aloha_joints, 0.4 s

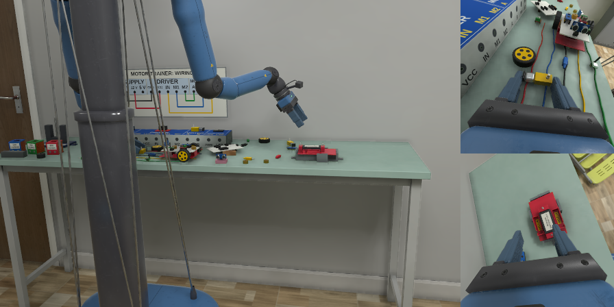R joints 35 8 90 -26 -75 -112, 429 -574 954, 7 -57 -82, -97 14 -18, 60. L joints 21 17 37 57 -85 51, 447 158 819, 7 -86 -50, -100 -8 0, 59. Torso joints 819. Base. Camera -1348 -683 1270, 94 22 -24, 22 -98 -3
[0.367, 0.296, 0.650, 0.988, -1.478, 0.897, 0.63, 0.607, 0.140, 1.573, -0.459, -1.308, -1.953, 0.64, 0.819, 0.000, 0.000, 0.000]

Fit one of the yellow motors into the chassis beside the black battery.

[0.367, 0.252, 0.764, 0.983, -1.516, 0.955, 0.52, 0.608, 0.139, 1.574, -0.458, -1.308, -1.954, 0.64, 0.819, 0.000, 0.000, 0.000]
